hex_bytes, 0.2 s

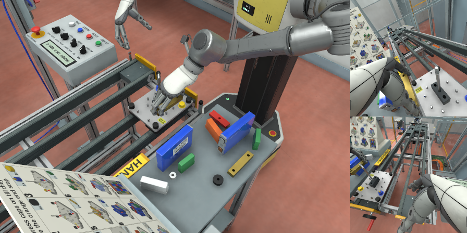R -145 642 925, 49 85 -19, -74 30 -60, 104, tips 9 -10 133, 25 112 135, 7 113 135, -11 113 131. L -22 680 622, -12 98 14, 75 0 66, 95, tips 10 4 135, 25 -96 137, 7 -117 135, -11 -102 132. Base. Camera 815, 0 78 63, 100 0 0

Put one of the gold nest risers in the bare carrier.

7F98007FE80080080000080080080080080080080080080080080080097C8D48CC8197FF7923BF800800800800800800800800800800800800800800800
